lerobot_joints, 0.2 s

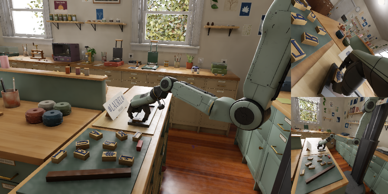R joints 35 0 99 16 -54 -45, 549 -265 900, 14 -30 -94, 99 2 14, 28, tips 18 23 148, 19 87 150, 8 54 76, -14 51 68. Torso joints 779. Base. Camera 331 595 1305, 20 -93 -31, -97 -22 4
{"j1.pos": 34.7, "j2.pos": 0.4, "j3.pos": 99.0, "j4.pos": 15.8, "j5.pos": -53.7, "j6.pos": -44.8, "grip.pos": 25, "thumb_x.pos": 18.4, "thumb_y.pos": 22.8, "thumb_z.pos": 148.3, "index_x.pos": 19.4, "index_y.pos": 86.7, "index_z.pos": 149.6, "middle_x.pos": 8.1, "middle_y.pos": 53.6, "middle_z.pos": 75.8, "ring_x.pos": -13.9, "ring_y.pos": 51.1, "ring_z.pos": 67.7, "t1.pos": 778.6, "forward.pos": 0.0, "left.pos": 0.0, "turn_left.pos": 0.0}

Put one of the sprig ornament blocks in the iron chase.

{"j1.pos": 34.8, "j2.pos": 0.5, "j3.pos": 98.7, "j4.pos": 15.9, "j5.pos": -53.6, "j6.pos": -45.0, "grip.pos": 25, "thumb_x.pos": 18.4, "thumb_y.pos": 21.8, "thumb_z.pos": 148.3, "index_x.pos": 19.4, "index_y.pos": 87.7, "index_z.pos": 149.6, "middle_x.pos": 8.1, "middle_y.pos": 53.6, "middle_z.pos": 75.7, "ring_x.pos": -13.9, "ring_y.pos": 50.3, "ring_z.pos": 68.0, "t1.pos": 778.5, "forward.pos": 0.0, "left.pos": 0.0, "turn_left.pos": 0.0}
